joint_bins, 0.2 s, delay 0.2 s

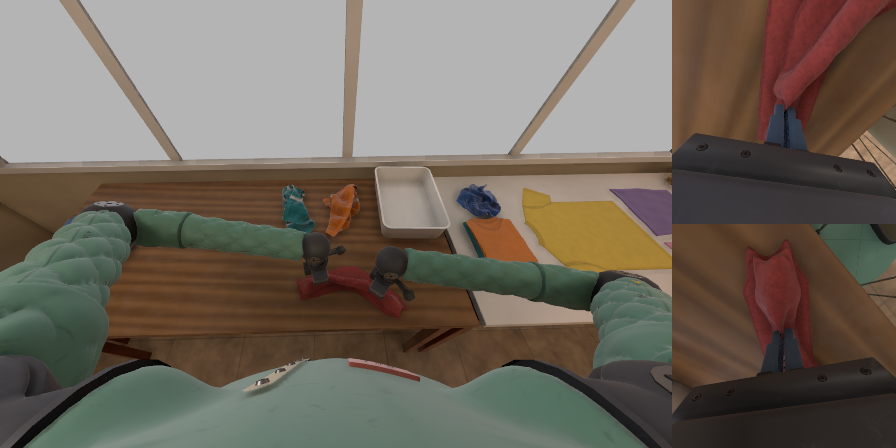R joints 38 50 -82 132 44 -88 26, 424 -152 40, 0 0 -100, -80 59 0, 4. L joints 61 38 -103 124 53 -80 17, 470 59 40, 0 0 -100, -97 -25 0, 3. Torso joints 842. Base. Head 0 52. Camera 136 -1 794, 61 0 -79, 0 -100 0

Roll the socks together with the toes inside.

128 128 128 128 128 128 128 13 128 128 128 128 128 128 128 1 128 128 128 128 128 128
